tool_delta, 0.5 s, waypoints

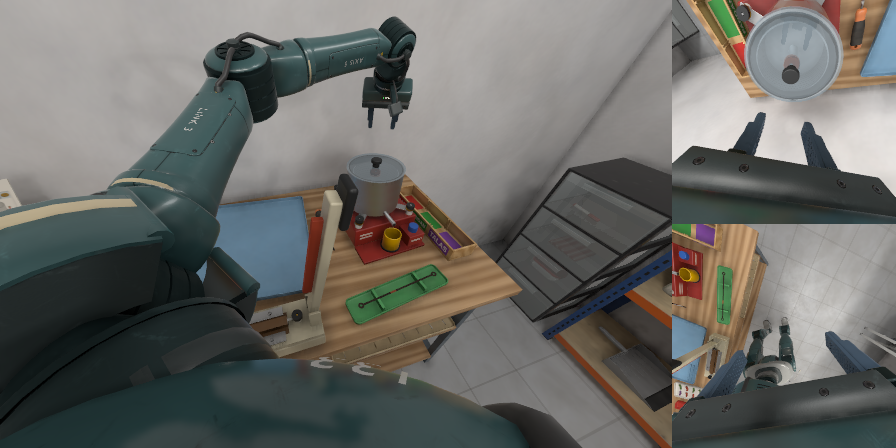R 365 33 58, 0 100 0, 77 0 -63, 110. L 128 218 649, 8 87 49, -99 0 15, 50. Base. Head 39 43. Camera 1420, 0 68 73, 100 0 0

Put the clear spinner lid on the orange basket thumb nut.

done
